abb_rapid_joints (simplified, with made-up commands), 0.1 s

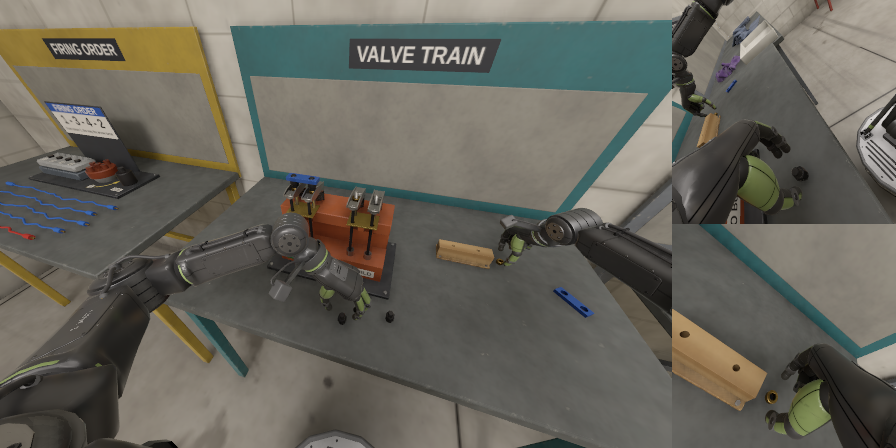R joints 80 50 -87 66 70 -49 28, 647 -381 38, -1 0 -100, 100 -9 -1, 30, tips 15 16 124, 16 77 125, 7 44 74, -10 40 66, -21 39 60. L joints 59 41 -63 117 86 -71 -25, 370 56 59, 0 1 -100, 2 100 1, 47, tips 15 -16 125, 23 -78 126, 7 -78 125, -10 -40 66, -22 -39 59. Torso joints 414. Base. Camera 107 16 533, 75 16 -64, 20 -98 0
T_ROB_R: MoveAbsJ [79.8,49.7,-87.1,65.8,69.6,-49.4,28.3], v10, fine, tool0;
T_ROB_R: g_MoveTo 29.7;
T_ROB_R: Set_thumb [15.4,15.7,124.3];
T_ROB_R: Set_index [15.5,77.0,125.1];
T_ROB_R: Set_middle [6.6,44.0,73.8];
T_ROB_R: Set_ring [-10.0,40.3,65.9];
T_ROB_R: Set_little [-21.1,39.3,59.8];
T_ROB_L: MoveAbsJ [58.6,41.5,-63.1,116.9,85.8,-70.6,-24.5], v10, fine, tool0;
T_ROB_L: g_MoveTo 47.1;
T_ROB_L: Set_thumb [14.8,-15.9,124.6];
T_ROB_L: Set_index [23.4,-78.0,125.7];
T_ROB_L: Set_middle [6.5,-78.0,125.0];
T_ROB_L: Set_ring [-9.8,-40.2,65.8];
T_ROB_L: Set_little [-21.5,-39.1,59.4];
Set_torso [414.3];
Set_base [0.0,0.0,0.0];

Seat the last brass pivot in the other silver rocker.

T_ROB_R: MoveAbsJ [79.2,49.7,-87.2,65.8,69.0,-49.0,29.1], v30, fine, tool0;
T_ROB_R: g_MoveTo 25.9;
T_ROB_R: Set_thumb [15.4,20.7,124.3];
T_ROB_R: Set_index [15.5,73.0,125.1];
T_ROB_R: Set_middle [6.6,44.0,73.9];
T_ROB_R: Set_ring [-10.0,40.3,66.1];
T_ROB_R: Set_little [-20.7,39.3,59.8];
T_ROB_L: MoveAbsJ [57.0,42.6,-63.5,119.3,80.5,-68.3,-16.9], v100, fine, tool0;
T_ROB_L: g_MoveTo 41.3;
T_ROB_L: Set_thumb [14.8,-20.9,124.6];
T_ROB_L: Set_index [23.4,-72.0,125.7];
T_ROB_L: Set_middle [6.5,-73.0,126.0];
T_ROB_L: Set_ring [-9.9,-40.3,65.8];
T_ROB_L: Set_little [-21.2,-39.1,60.1];
Set_base [0.0,0.1,0.0];
